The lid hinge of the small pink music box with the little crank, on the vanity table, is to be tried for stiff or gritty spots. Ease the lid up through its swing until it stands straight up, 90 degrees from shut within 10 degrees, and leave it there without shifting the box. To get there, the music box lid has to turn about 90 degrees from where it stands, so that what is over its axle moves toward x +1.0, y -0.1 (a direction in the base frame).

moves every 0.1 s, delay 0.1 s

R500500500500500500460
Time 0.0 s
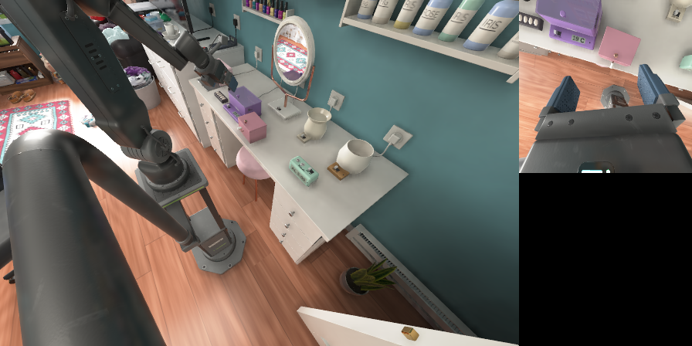C554 R467587423536581546585492448094

R502505501500502500460
R505512503499505501460
R508520504499508502500
R511527506499511503460
R513531506499513503460
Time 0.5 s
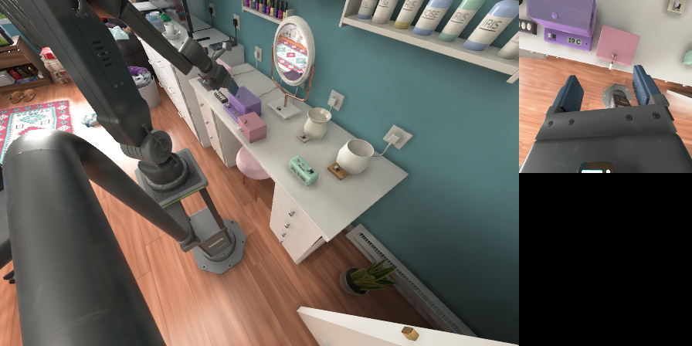C554 R469591424538582543582492443080

R513532507499513502460
R513533507500513502468
R513534506501513502500
R512534506502513502500
R512534506502514502500
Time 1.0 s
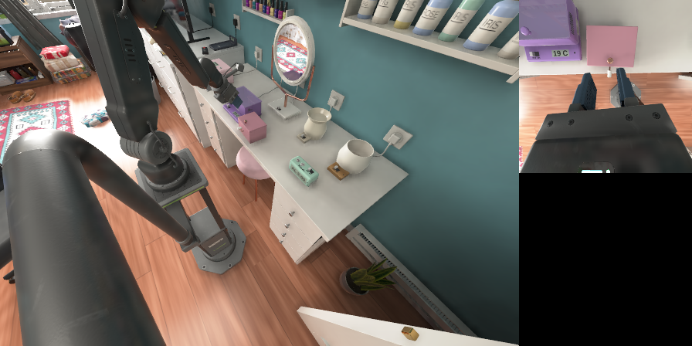C554 R476611427543584531564495424031

R510531506502512502500
R508526504503509501500
R505516502502506501500
R502507501
hold
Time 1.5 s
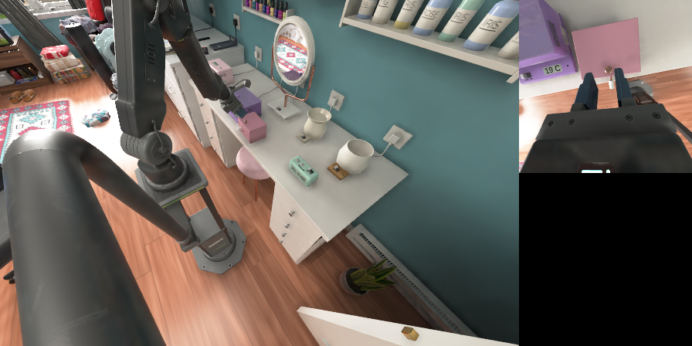C554 R480624429546585526550500414030

hold
R500500500
R502503500
R505507501
R508512502
R510515503
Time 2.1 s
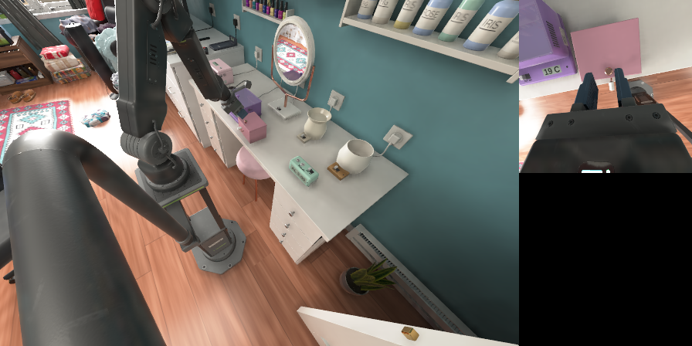C554 R481625430546585527550500414030

R511517503
R510516504
R508513504
R506509504
R503505501
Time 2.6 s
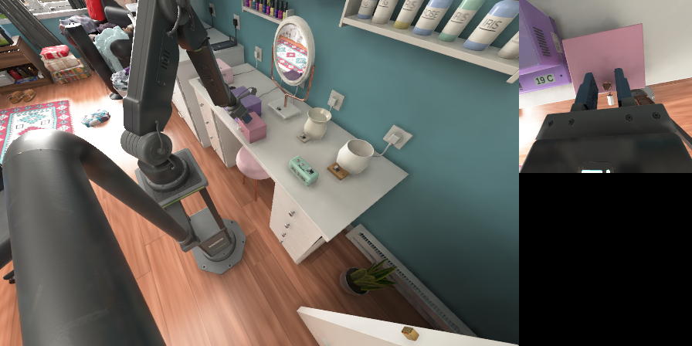C554 R486633432546585527550500414030

R501502500
hold
R500500500500499500497
hold
hold
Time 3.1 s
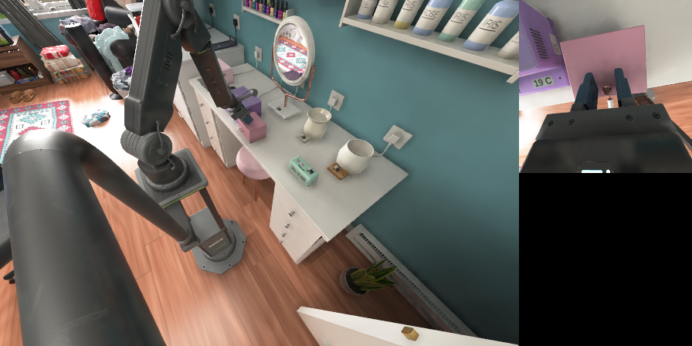C554 R487635432546585527551500414030

R500500500500500500497
hold
R500500500500500500497
hold
R500500500500500500497
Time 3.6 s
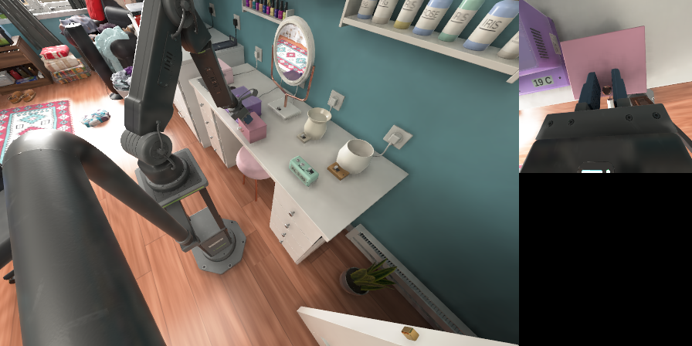C554 R487635432546585527551500414021

hold
R500500500500500500497
hold
R500500500500500500497
hold
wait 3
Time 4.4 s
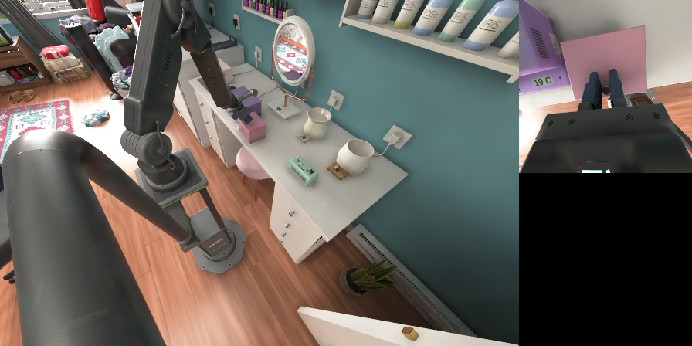C554 R487635432546585527551500414015

R500499500
R501497501
R501494501500500501500
R502491502499500502500
R503490502498500503500
R504489503498500503500
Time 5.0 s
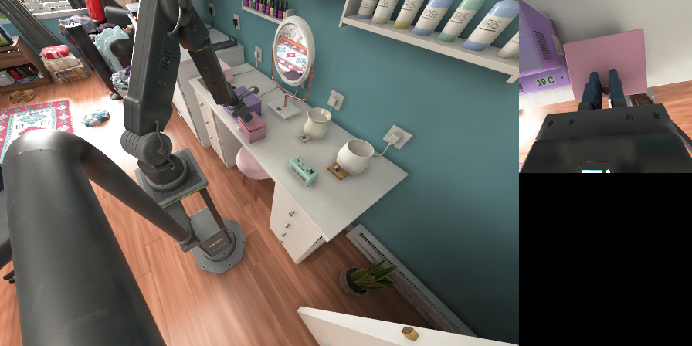C554 R488632432544586526551500414015

R506488503498500504500
R507487504498500504500
R509487505497500504500
R509488506497500504500
R510488506498501504500
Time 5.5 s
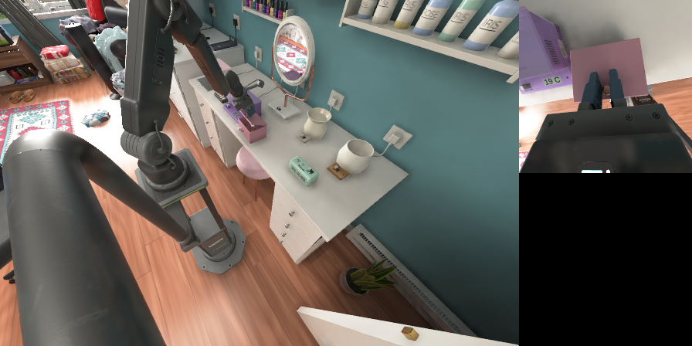C554 R491625434537590522551500414016

R511489507498500504500
R511491507497500504500
R511492507497500504500
R512493508498500504500
R513494508498500504500
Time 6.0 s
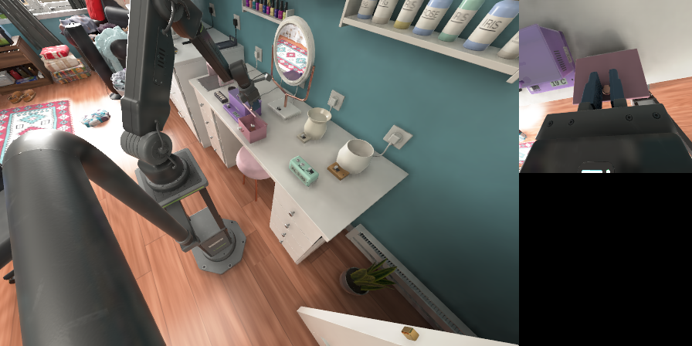C554 R496621437531593518551500414016

R513495508497500504500
R513497508497500504500
R513498508498500504500
R513499508498500504500
R513500508498500504500
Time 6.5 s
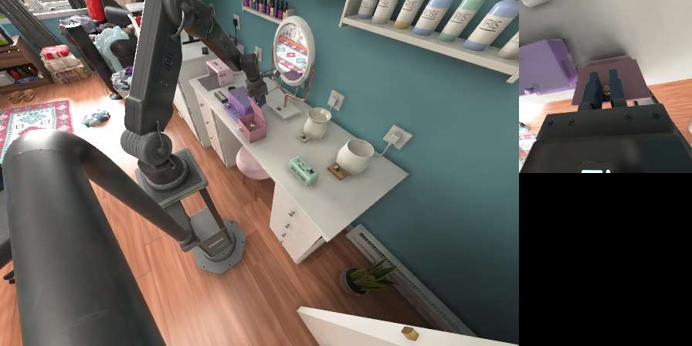C554 R504618442522597513551500414016

R512501507498500503500
R510502506498500503500
R508502505
R506502503499500502500
R504501502
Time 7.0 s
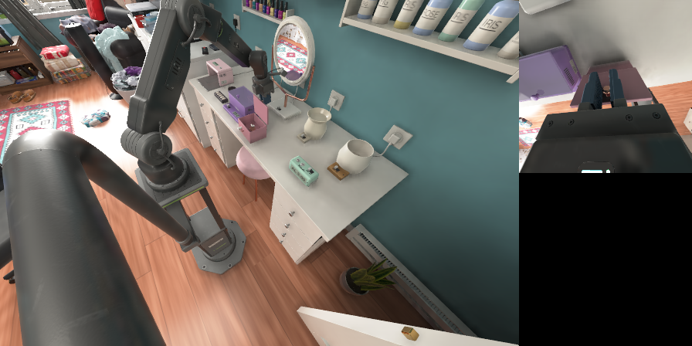C554 R509618445517598510551500414015

R502501501
hold
hold
R500501500500501500515
hold
R500501500500500500500
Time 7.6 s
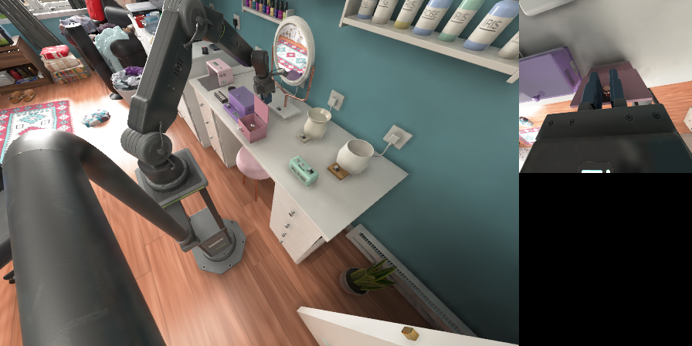C554 R510619445516598510551500414016

R500500500
hold
hold
R500496500501500499500
R500490500502500497500
R499482500503500494500
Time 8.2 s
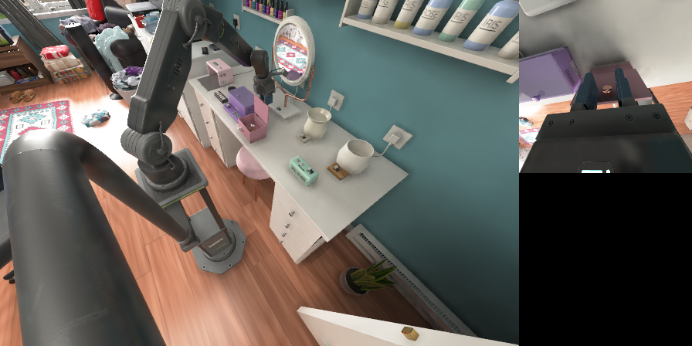C554 R510618445517598511551500414030

R498474499504500492500
R495469497505500491500
R491469495506500490500
R488472493506500490500
R485474491506500491500
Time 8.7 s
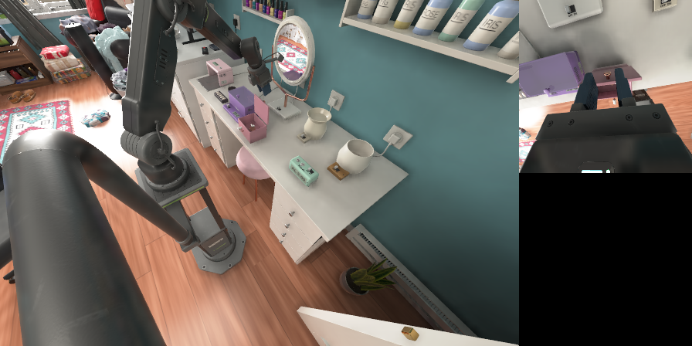C554 R507603444532593519551500414030

R484479491505500492500
R487485492504500493500
R491492495502500496500
hold
hold
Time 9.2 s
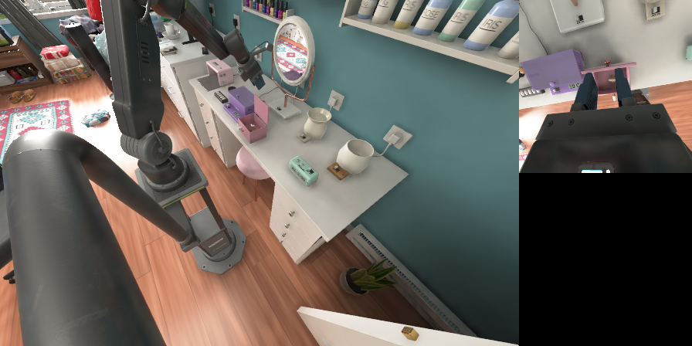C554 R500595440543587525551500414030

R500500500500500500500
hold
hold
hold
hold
